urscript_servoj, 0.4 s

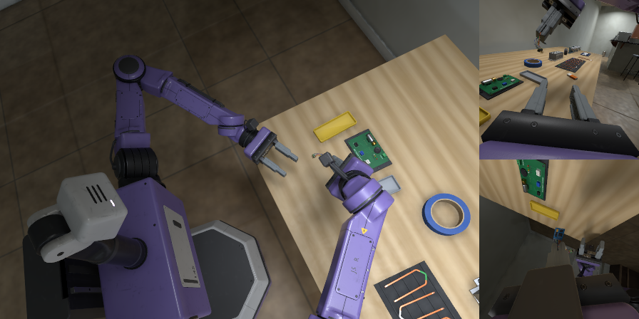R joints 119 20 71 76 129 64 -103, 565 64 193, 6 68 -73, -78 -42 -46, 1. L joints 140 83 23 135 50 -15 35, 460 131 109, 53 -84 -9, -85 -53 -5, 44. Torso joints 591. Camera 375 -191 1025, -4 39 -92, 94 -31 -17
servoj([2.0778, 0.3550, 1.2396, 1.3236, 2.2459, 1.1240, -1.7946]) # right
rq_move(252) # right
servoj([2.4424, 1.4535, 0.3991, 2.3597, 0.8669, -0.2669, 0.6107]) # left
rq_move(137) # left
set_torso([0.591])

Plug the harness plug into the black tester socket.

servoj([2.0531, 0.3817, 1.2922, 1.3164, 2.2408, 1.1832, -1.9885]) # right
rq_move(255) # right
servoj([2.0480, 1.2971, 0.7640, 2.3293, 1.4684, -0.3111, 0.0951]) # left
